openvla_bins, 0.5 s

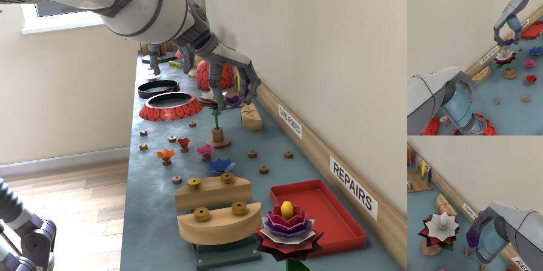R 82 -95 1055, 13 91 40, 89 -29 36, 49, tips 22 22 153, 34 92 155, 9 92 155. L -105 -220 1308, 10 91 40, -99 5 13, 78, tips 22 -9 153, 34 -107 155, 9 -108 154. Base. Camera 503, -10 -91 -40

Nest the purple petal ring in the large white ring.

95 72 145 127 111 121 102 128 128 128 128 128 128 128 128 128 128 128 128 128 128 128 167 128 128 128 128 128 128 128 128 128 128 128 128
